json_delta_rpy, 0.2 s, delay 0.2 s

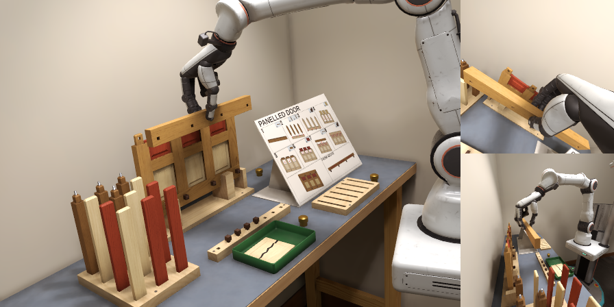R 692 -20 344, 0 1 -100, 96 -28 0, 16, tips 21 47 177, 34 83 178, 9 84 178, -15 61 79, -31 59 73. Base. Camera 99 1050 610, 42 -85 -30, -91 -41 -11

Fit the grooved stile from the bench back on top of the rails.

{"arm": {"position": {"x": 31.4, "y": -20.7, "z": 4.0}, "rotation": {"roll": 0.0, "pitch": 0.0, "yaw": -0.2}, "grip": 0.01}}
